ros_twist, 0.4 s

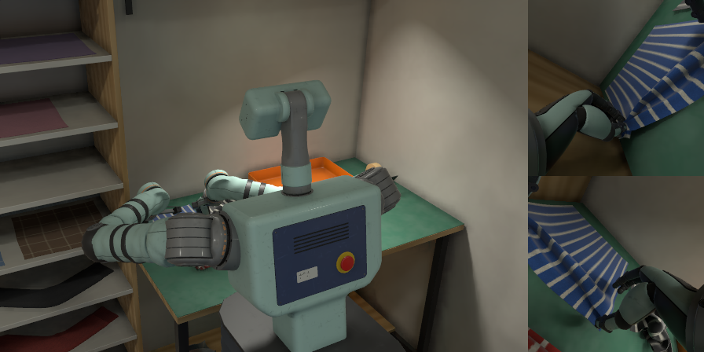R 639 -30 35, 1 0 -100, 100 -6 1, 54, tips 13 6 105, 18 73 106, 3 72 106. L 646 170 36, 1 9 -100, -100 -3 -2, 0, tips 14 -35 103, 18 -46 105, 3 -43 104. Base. Camera -885 624 1013, 78 -44 -44, -48 -87 2

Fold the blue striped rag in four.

right_twist: {linear: {x: 0.005, y: 0.004, z: -0.001}, angular: {x: 0.00, y: 0.01, z: 0.01}}
right_gripper: {position: 0.054}
right_thumb: {thumb_x: 0.000, thumb_y: 0.000, thumb_z: 0.000}
right_index: {index_x: 0.000, index_y: 0.000, index_z: 0.000}
right_middle: {middle_x: 0.000, middle_y: 0.000, middle_z: 0.000}
left_twist: {linear: {x: 0.000, y: 0.000, z: 0.000}, angular: {x: 0.00, y: 0.00, z: 0.00}}
left_gripper: {position: 0.000}
left_thumb: {thumb_x: 0.000, thumb_y: 0.000, thumb_z: 0.000}
left_index: {index_x: 0.000, index_y: 0.000, index_z: 0.000}
left_middle: {middle_x: 0.000, middle_y: 0.000, middle_z: 0.000}
cmd_vel: {linear: {x: 0.000, y: 0.000}, angular: {z: 0.000}}
